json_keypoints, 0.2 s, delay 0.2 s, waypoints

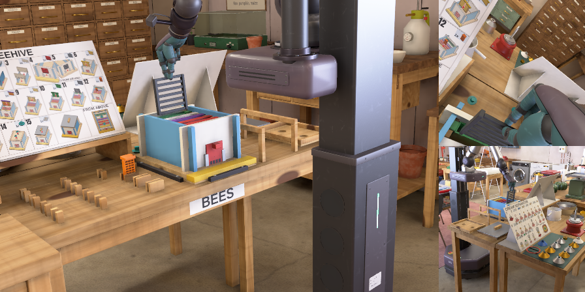R 555 35 257, 1 -1 -100, 99 -10 1, 0, tips 15 36 124, 16 52 126, 6 45 63, -10 43 56, -22 42 51. Base. Camera -788 969 501, 74 -62 -28, -65 -76 -5
{"arm": {"points": [554.1, 36.3, 377.2, 545.1, 36.1, 257.1, 565.0, 34.0, 257.3], "thumb": [14.8, 36.4, 124.1], "index": [16.4, 52.2, 125.8], "middle": [6.4, 44.7, 63.0], "ring": [-10.0, 42.9, 55.9], "little": [-22.0, 41.9, 50.5]}, "base": [0.0, 0.0, 0.000]}

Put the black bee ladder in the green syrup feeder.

{"arm": {"points": [547.8, 36.4, 373.4, 544.8, 37.1, 253.0, 564.6, 35.2, 254.1], "thumb": [15.9, 47.3, 120.7], "index": [18.3, 40.2, 120.8], "middle": [6.4, 44.8, 62.9], "ring": [-10.1, 43.2, 55.8], "little": [-21.6, 41.9, 50.5]}, "base": [0.0, 0.9, 0.000]}
